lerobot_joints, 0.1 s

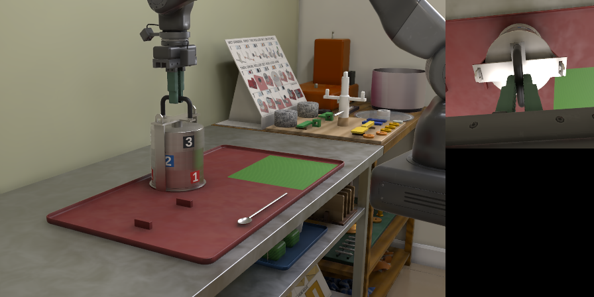R joints -25 48 65 0 67 14, 633 191 214, 0 0 -100, 18 -98 0, 10. Torso joints 482. Base. Camera -274 1073 406, 63 -73 -24, -76 -65 0
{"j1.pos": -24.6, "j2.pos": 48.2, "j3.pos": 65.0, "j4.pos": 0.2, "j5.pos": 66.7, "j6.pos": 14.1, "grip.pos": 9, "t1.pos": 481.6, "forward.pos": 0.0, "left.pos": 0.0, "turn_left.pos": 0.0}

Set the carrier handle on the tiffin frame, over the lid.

{"j1.pos": -24.7, "j2.pos": 48.3, "j3.pos": 64.9, "j4.pos": 0.1, "j5.pos": 66.7, "j6.pos": 14.2, "grip.pos": 20, "t1.pos": 481.4, "forward.pos": 0.0, "left.pos": 0.1, "turn_left.pos": 0.0}
